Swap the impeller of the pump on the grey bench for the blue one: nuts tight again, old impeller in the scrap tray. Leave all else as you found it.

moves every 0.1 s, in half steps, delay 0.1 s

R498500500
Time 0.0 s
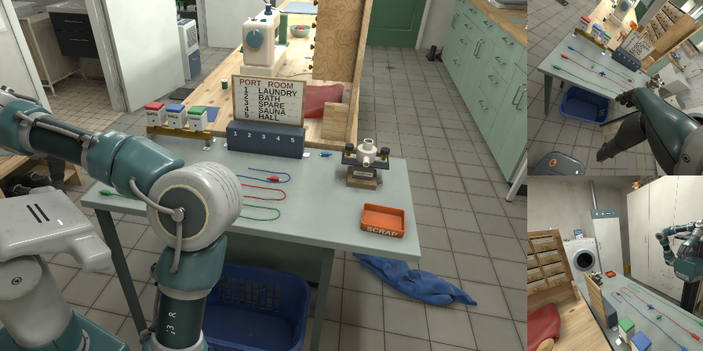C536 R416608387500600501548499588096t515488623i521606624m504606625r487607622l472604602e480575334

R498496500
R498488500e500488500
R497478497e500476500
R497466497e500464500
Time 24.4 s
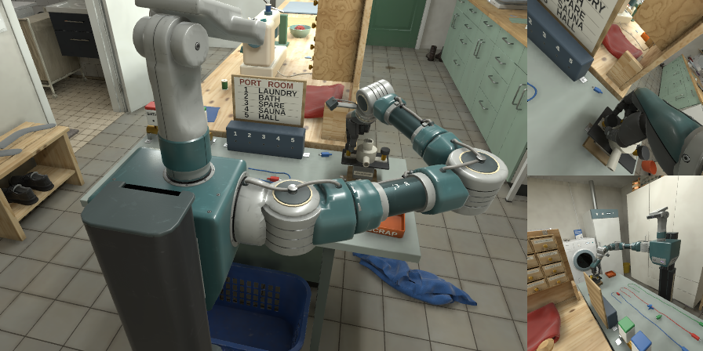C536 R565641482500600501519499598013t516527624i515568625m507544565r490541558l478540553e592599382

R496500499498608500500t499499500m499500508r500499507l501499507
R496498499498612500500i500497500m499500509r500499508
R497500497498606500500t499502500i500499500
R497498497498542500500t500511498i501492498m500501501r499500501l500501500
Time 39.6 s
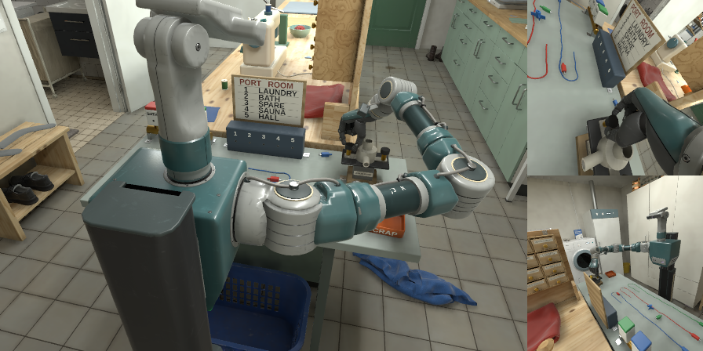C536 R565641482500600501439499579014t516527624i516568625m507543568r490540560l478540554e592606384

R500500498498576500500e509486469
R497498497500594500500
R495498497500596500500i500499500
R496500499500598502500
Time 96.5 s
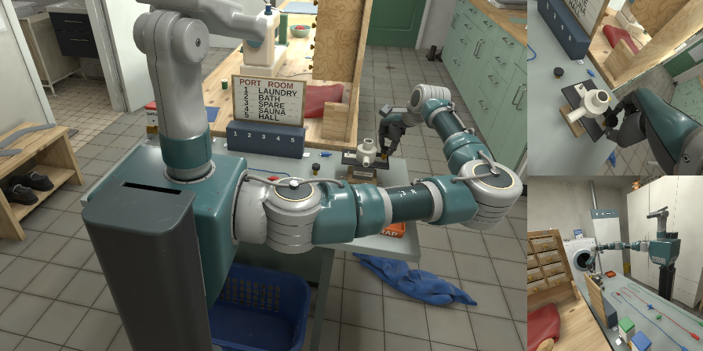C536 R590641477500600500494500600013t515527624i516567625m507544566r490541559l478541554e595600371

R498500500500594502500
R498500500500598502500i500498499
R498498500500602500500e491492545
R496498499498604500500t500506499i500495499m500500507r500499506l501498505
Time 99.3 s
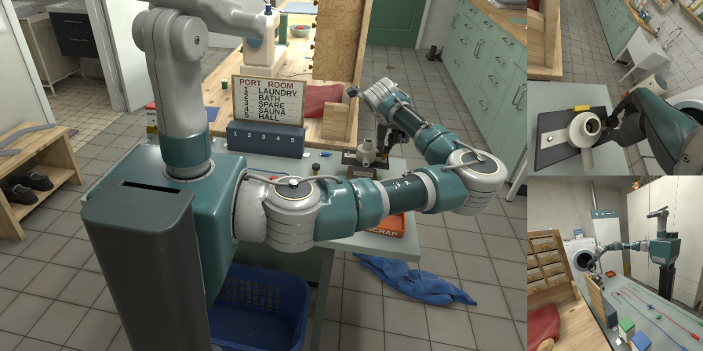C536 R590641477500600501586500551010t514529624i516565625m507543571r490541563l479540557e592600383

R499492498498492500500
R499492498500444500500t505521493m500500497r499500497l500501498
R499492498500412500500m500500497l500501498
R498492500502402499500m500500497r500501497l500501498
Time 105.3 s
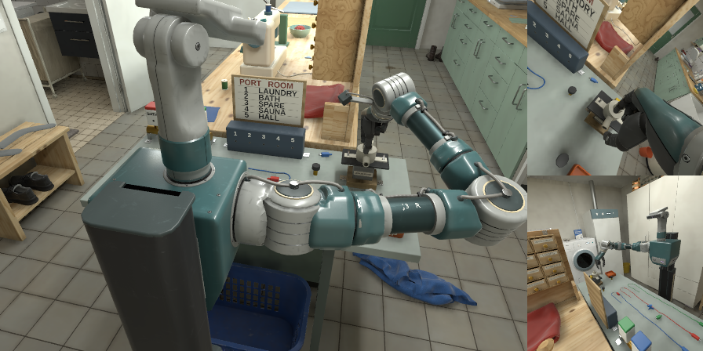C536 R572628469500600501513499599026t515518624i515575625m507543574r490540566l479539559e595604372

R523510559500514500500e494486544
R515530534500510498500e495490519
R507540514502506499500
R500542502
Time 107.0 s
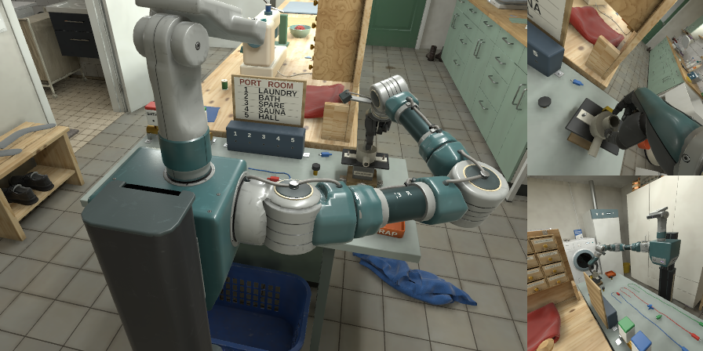C536 R577638480500600501522499597017t515524624i515568626m506543574r490540566l479539559e593605377

Rt500499500i500494500
Rt500499500i500497500
Rt500507499i500494498m500500499r500500499l500500499
Rt501515496i502490496m500500497r500500497l500500497
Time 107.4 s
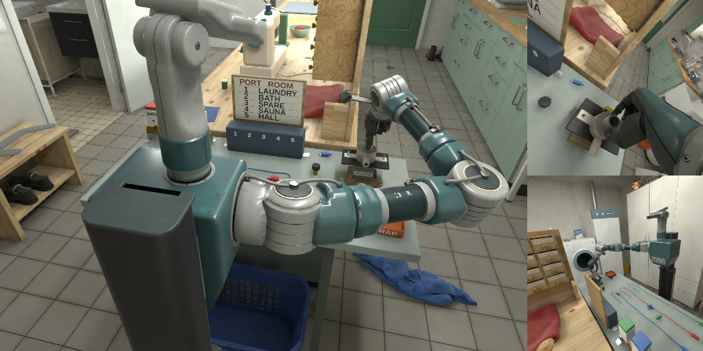C536 R577638480500600501522499597015t515523624i515564626m506543574r490540566l479539560e593605377

Rt501520495i502485495l501500497
R499496498t501518495m500500497r500500497
R499484498i502484495m500500497r500500497l501501498
R497470497t501511498i502489497m500500497l500500498
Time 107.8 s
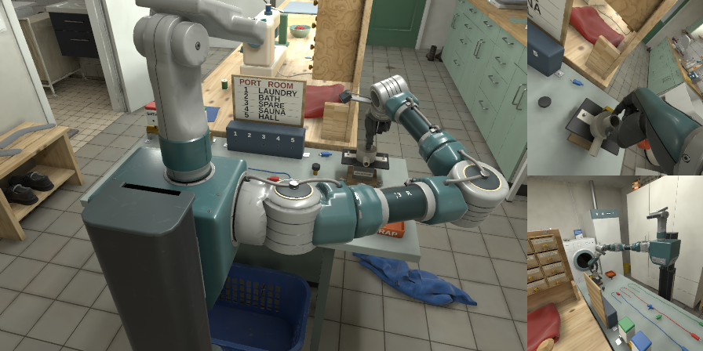C536 R578637480500600500522500597012t515527624i515564625m507543571r490540563l479539557e593605377

R497464497t501506499i501493498m500500497r500500497l500500498
R497466497m500500497r500500497l500500498
R496478499m500500497l500501498
Rt501508498m500500497r499501498l500501498
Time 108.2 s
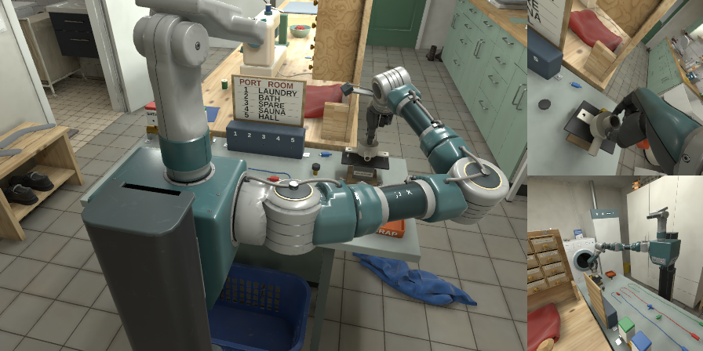C536 R578631480500600501523499597013t515526624i515564625m507544567r491540560l479540554e593603378

hold
hold
R493484494m500501499r500501499l500501499
R484468490
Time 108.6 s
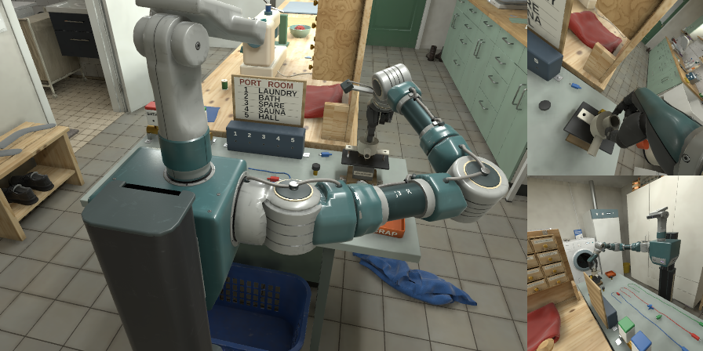C536 R577631480500600500522500597013t515526624i515565625m507544564r490541558l479541552e593603378

R462464477502498500500e504486493
R437472463r500501499e502486484
R418492448500498500500
R410512444t500508498i501492498
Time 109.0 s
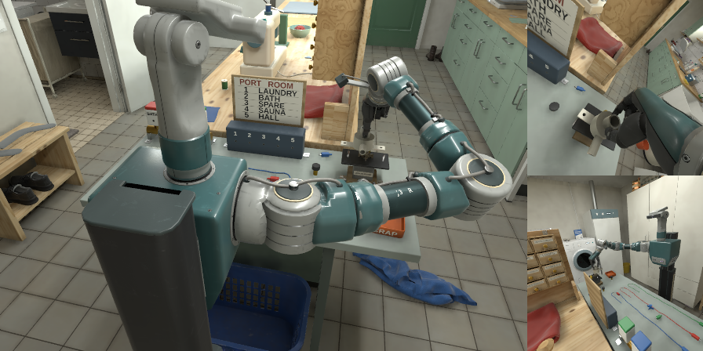C536 R569625475500600502522498598013t515526624i515565625m507545564r490542557l478542552e594601376

R415540449498498500500t500510498i502490498r500501499
R426562456t500512498i502488497m500500499
R442586466t501513497i502487496
R458596476500498500500t501515496i502485495
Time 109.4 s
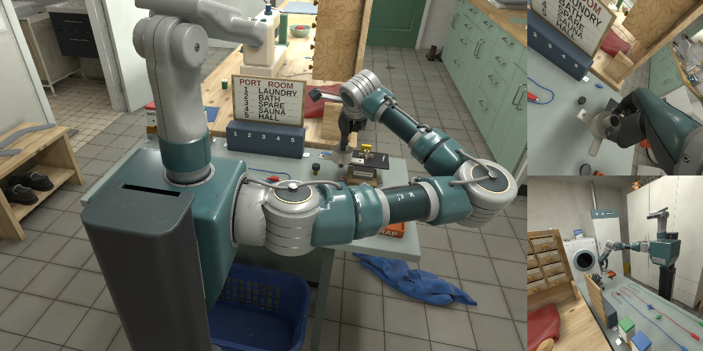C536 R553634465500600501520499598013t515526624i515564625m507545563r490543556l478542551e594604373

R475596486t500509497i501490497l500500499
R485586492t501507498i501493498
R493566496
R496542499l500500501
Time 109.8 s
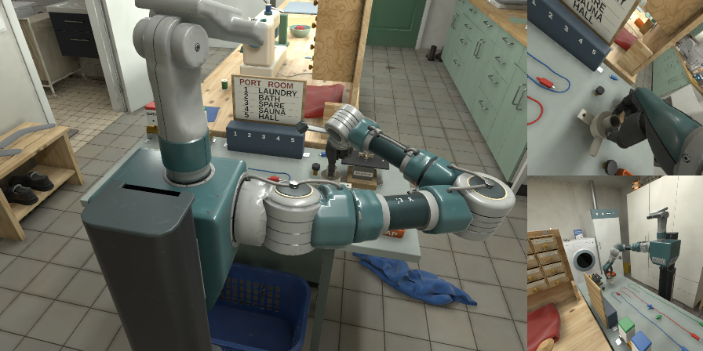C536 R548651462500600501519499598013t515526624i515564625m507544563r490543556l478542551e594608372

R498526500t500509498
R498518500t500508498
R499510498m500500501l501500500e501496496
hold
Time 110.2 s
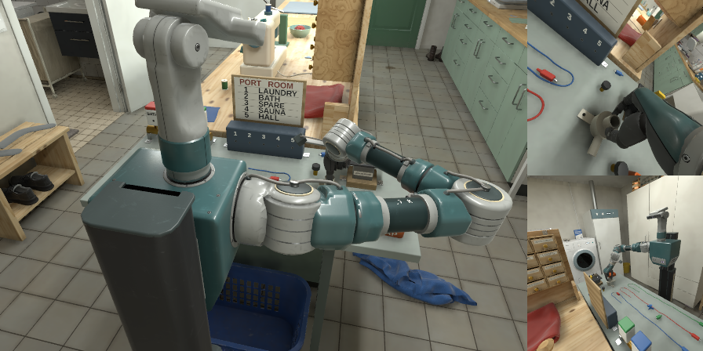C536 R548658462500600501519499598013t515526624i515564625m507544563r490543556l478542551e594610371

Rt500509498i501491498
Rt501511498i502489497m500501500
Rt500509498i501491498
Rt500503499i500497499m500500499
Rt500499500i500501500m500499500
Rt500499500i500502500
Rt500498500i500502500
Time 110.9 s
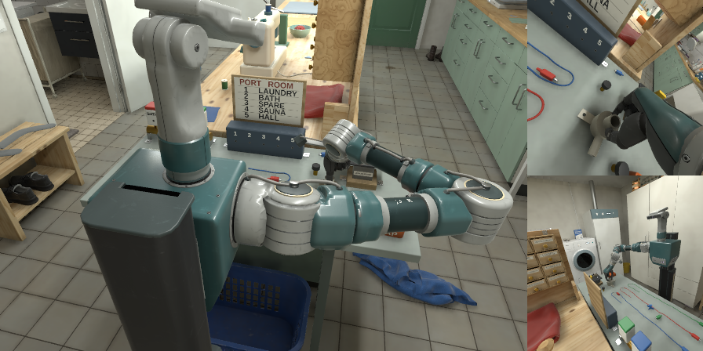C536 R548659462500600501519499598015t515525624i515566625m507544563r490543556l478542551e594610371

Rt500498500i500502500
Rt500498500
Rt500499500i500503500m500500503r500499502l500499501
R496494499t500499500i500504500m500500506r500497504l501497503
R496476499t500496500i500507500m500500506r500498506l500498505
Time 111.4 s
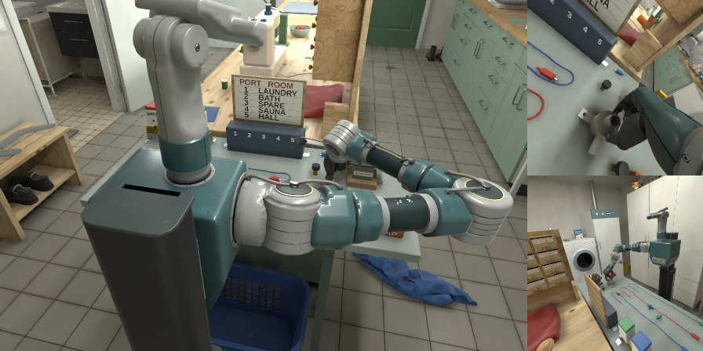C536 R548659462500600501519499598019t515523624i515570625m507544566r490542558l478540552e594609371

R498454500t500499500i500501500m499500508r500499508l500499507
R502446500500508500500t501506500i501493499m499500505r500500505l500500505
R507450504500520500500t500502500i500498500m500500504r500500504
R520450511500530500500t500504500i500497500m500500501r500500501
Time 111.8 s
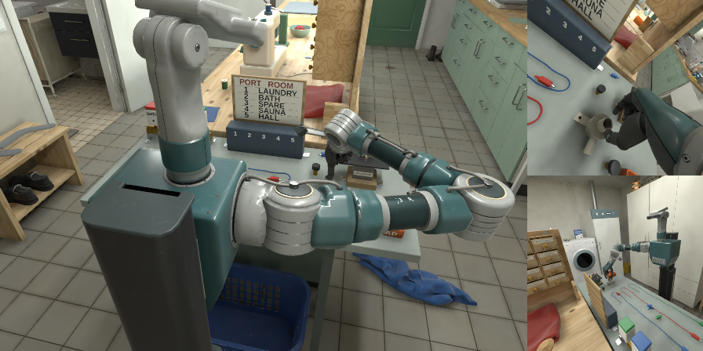C536 R549650462500600501523499597017t515524624i516569625m506544573r490540565l478539559e594608372

R534448520500536500500t501511498i501490498m500500498r500500498l501500498
R545454527500538500500t500503500i500497500m499500500r499500500l501500500
R552462531500540500500t500496501i499503501m500500501r500500501l500500501
R558472534500540500500
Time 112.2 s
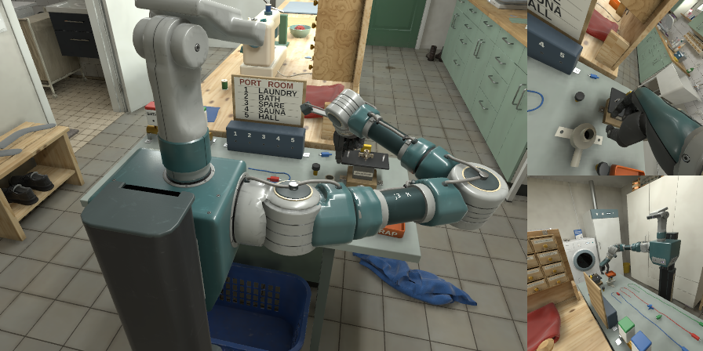C536 R557641467500600501547499588009t516530623i516564625m506544573r490540565l479539558e594606377

R560478535500540500500
R562488535500540500500e490492533
R560496535500538500500e491490531
R554510531500536500500e488500532
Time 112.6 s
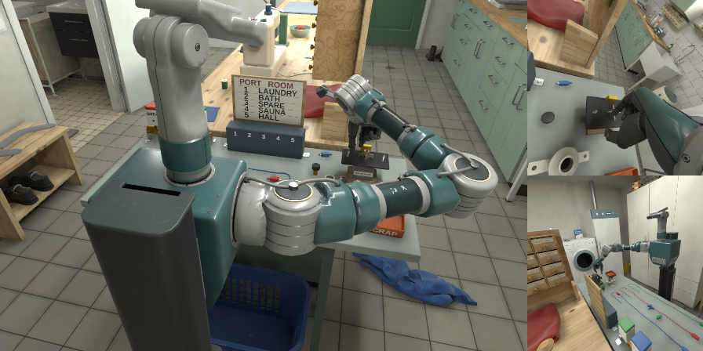C536 R570637475499600501570500571018t515524624i515569626m506544574r490540566l478539560e592605383

R545524527500532498500e489510530
R527534517500524498500e494510517
R511538507500514498500e496516509
R500530500500506500500e500510500
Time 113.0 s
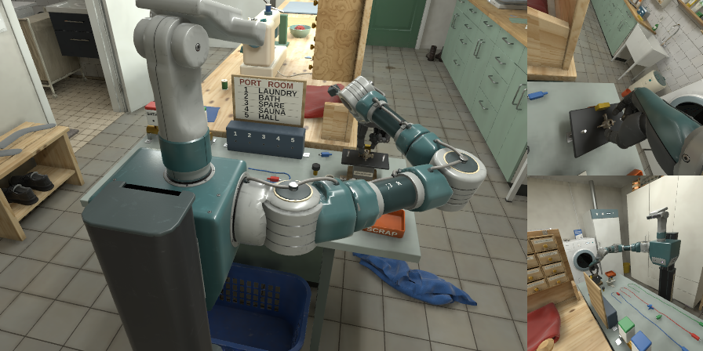C536 R578644480500600501583500555018t515524624i515569626m506544574r490540566l478539560e590606389

R497524497e500506498
R499512498e501508496
Re500504498
hold
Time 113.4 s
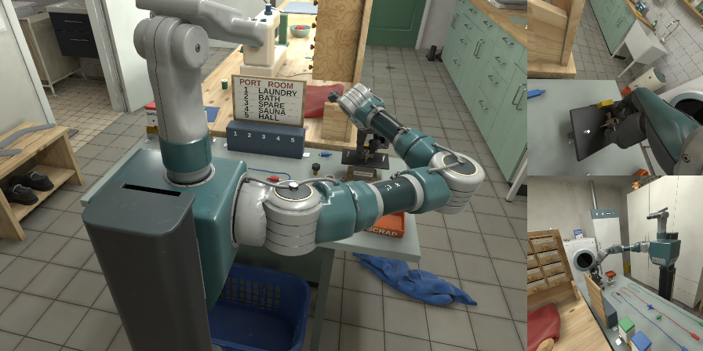C536 R578647480500600501584500555018t515524624i515569626m506544574r490540566l478539560e590607389

hold
Rt500504500i500496500
Rt500506500i500494500
Rt500506500i500493500
Rt500505500i501493500
